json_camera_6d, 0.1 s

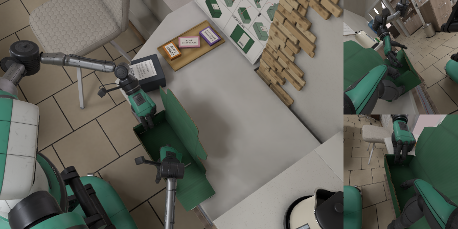R -39 184 1338, -22 53 82, 16 -81 57, 96, tips 15 -12 123, 24 105 124, 6 106 125, -10 41 66, -21 39 60. L -99 31 1405, 18 59 79, -52 -62 58, 4, tips 16 -45 123, 24 -63 125, 7 -64 124, -10 -43 56, -22 -42 51. Base. Camera 2041, -5 -42 -90
{"right": {"position": [-0.039, 0.184, 1.338], "rotation": [-0.962, -0.256, -0.094, 0.160, -0.807, 0.568], "gripper": 0.096, "thumb": [0.015, -0.012, 0.123], "index": [0.024, 0.105, 0.124], "middle": [0.006, 0.106, 0.125], "ring": [-0.010, 0.041, 0.066], "little": [-0.021, 0.039, 0.060]}, "left": {"position": [-0.099, 0.031, 1.405], "rotation": [-0.834, 0.516, -0.197, -0.523, -0.624, 0.581], "gripper": 0.004, "thumb": [0.016, -0.045, 0.123], "index": [0.024, -0.063, 0.125], "middle": [0.007, -0.064, 0.124], "ring": [-0.010, -0.043, 0.056], "little": [-0.022, -0.042, 0.051]}, "base": [0.000, 0.000, 0.000]}

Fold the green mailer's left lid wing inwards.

{"right": {"position": [-0.039, 0.184, 1.339], "rotation": [-0.962, -0.256, -0.094, 0.159, -0.806, 0.570], "gripper": 0.096, "thumb": [0.015, -0.012, 0.122], "index": [0.024, 0.106, 0.124], "middle": [0.006, 0.106, 0.125], "ring": [-0.010, 0.041, 0.066], "little": [-0.020, 0.038, 0.061]}, "left": {"position": [-0.099, 0.032, 1.406], "rotation": [-0.834, 0.515, -0.200, -0.523, -0.622, 0.582], "gripper": 0.000, "thumb": [0.020, -0.071, 0.109], "index": [0.021, -0.048, 0.120], "middle": [0.006, -0.052, 0.119], "ring": [-0.011, -0.042, 0.056], "little": [-0.021, -0.042, 0.051]}, "base": [0.004, 0.046, -0.010]}
